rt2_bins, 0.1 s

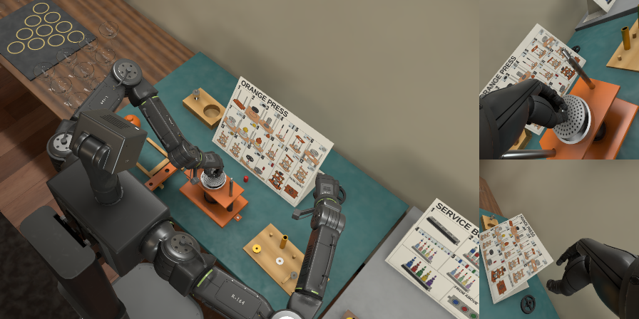R 544 -320 376, 34 24 -91, 75 52 42, 19, tips 12 18 104, 13 61 105, 5 36 62, -8 33 56, -18 33 50. L 446 6 172, 1 0 -100, -93 37 -1, 3, tips 12 -31 105, 20 -46 105, 4 -48 105, -9 -36 47, -18 -35 42. Base. Camera -141 -567 1622, 41 32 -85, 68 -73 5

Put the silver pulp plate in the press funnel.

0 128 128 128 128 128 128 196 128 128 128 128 128 128 128 128 128 128 128 128 128 128 128 128 129 127 128 128 128 255 128 128 128 128 128 128 128 128 128 128 128 128 128 128 128 128 128 128
